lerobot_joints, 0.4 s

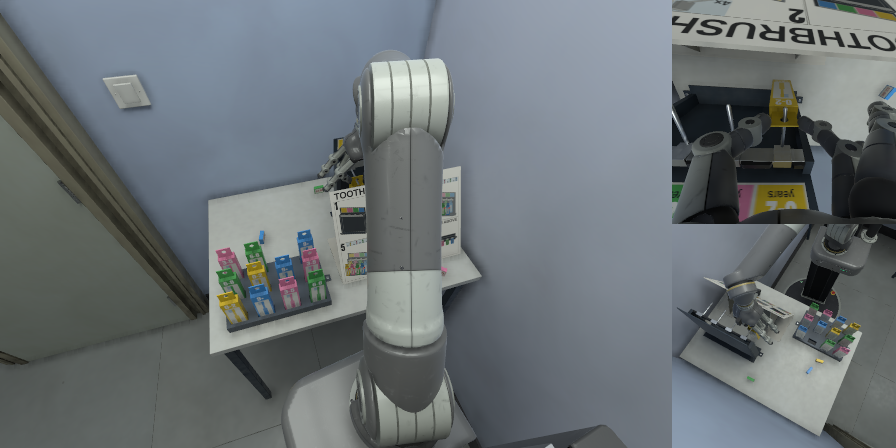R joints 18 31 -7 86 -10 68 -130, 646 -221 226, 11 3 -99, 10 99 4, 35, tips 0 -29 175, 30 112 167, 0 29 178, -30 112 167. Torso joints 752. Base. Head -23 49. Camera 12 126 819, 60 -26 -75, -39 -92 0
{"j1.pos": 17.7, "j2.pos": 31.5, "j3.pos": -6.6, "j4.pos": 86.2, "j5.pos": -9.9, "j6.pos": 67.7, "j7.pos": -130.4, "grip.pos": 23, "thumb_x.pos": 0.0, "thumb_y.pos": -29.5, "thumb_z.pos": 175.5, "index_x.pos": 30.3, "index_y.pos": 112.5, "index_z.pos": 166.7, "middle_x.pos": 0.0, "middle_y.pos": 28.7, "middle_z.pos": 178.0, "ring_x.pos": -30.3, "ring_y.pos": 111.9, "ring_z.pos": 166.9, "t1.pos": 752.5, "forward.pos": 0.0, "left.pos": 0.0, "turn_left.pos": 0.0, "pan.pos": -23.2, "tilt.pos": 48.9}

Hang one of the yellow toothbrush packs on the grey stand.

{"j1.pos": 17.4, "j2.pos": 36.0, "j3.pos": -6.3, "j4.pos": 78.7, "j5.pos": -11.1, "j6.pos": 71.1, "j7.pos": -130.3, "grip.pos": 13, "thumb_x.pos": 0.0, "thumb_y.pos": -27.1, "thumb_z.pos": 175.0, "index_x.pos": 30.3, "index_y.pos": 115.1, "index_z.pos": 164.6, "middle_x.pos": 0.0, "middle_y.pos": 25.4, "middle_z.pos": 177.8, "ring_x.pos": -30.3, "ring_y.pos": 115.3, "ring_z.pos": 164.1, "t1.pos": 752.5, "forward.pos": 0.0, "left.pos": 0.0, "turn_left.pos": 0.0, "pan.pos": -23.0, "tilt.pos": 49.0}
